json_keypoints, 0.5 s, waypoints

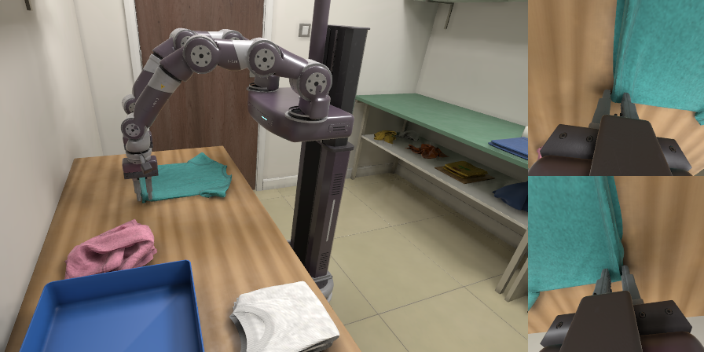R 555 -122 805, -1 0 -100, 100 1 -1, 23. L 555 104 804, 0 1 -100, -100 0 0, 22. Base. Camera 537 1023 1326, -34 -82 -45, -93 36 5
{"right": {"points": [555.4, -121.7, 925.0, 533.3, -122.2, 805.2, 575.9, -121.9, 804.9]}, "left": {"points": [554.6, 103.2, 924.4, 534.0, 104.1, 804.4, 575.7, 104.2, 804.5]}, "base": [0.0, 0.0, 0.000]}

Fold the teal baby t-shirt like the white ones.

{"right": {"points": [566.0, -123.3, 928.2, 539.0, -123.6, 808.2, 593.0, -123.6, 808.2]}, "left": {"points": [565.1, 104.2, 927.4, 538.8, 105.1, 807.2, 593.1, 105.4, 807.6]}}
